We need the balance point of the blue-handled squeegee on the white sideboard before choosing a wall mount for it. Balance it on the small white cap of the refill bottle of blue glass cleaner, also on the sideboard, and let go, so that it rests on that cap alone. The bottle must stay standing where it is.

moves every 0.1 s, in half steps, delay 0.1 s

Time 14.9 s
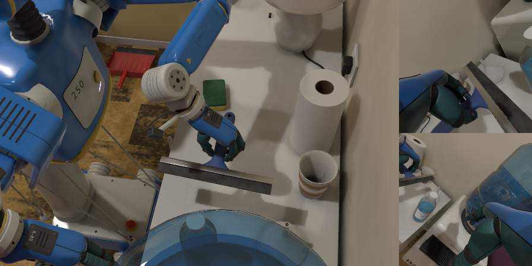C555 R443669302500600500598500483096t515488623i521606624m504606625e366681290 L499705373500600500404500526021t515472624i521436625m503435625e502659460

L479420436500506500500
L477428428
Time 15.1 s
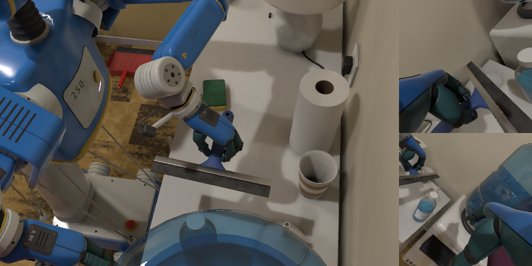C555 R443669302500600500598500482096t515488623i521606624m504606625e366681290 L498697367500600500404500528021t515472624i521436625m503435625e500654454

L475446425498504500500
L473460423498504500500e460460429
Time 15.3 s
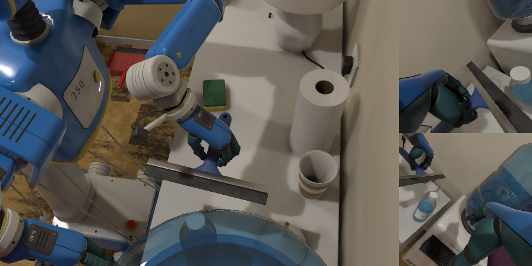C555 R443669302500600500598500482096t515488623i521606624m504606625e366681290 L496690360500600500404500530021t515472624i521436625m503435625e497650447

L475476425498504500500e457456437
L478486434498504500500e459470439
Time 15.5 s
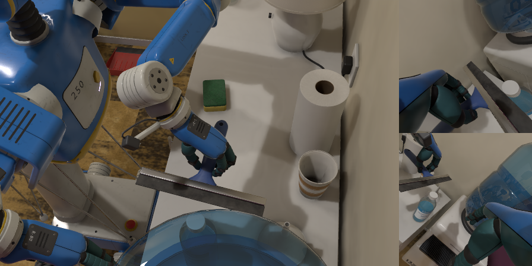C555 R443669302500600500598500482096t515488623i521606624m504606625e366681290 L493686351500600500405499531021t515472624i521436625m503435625e493647440

L481494442
L483500451
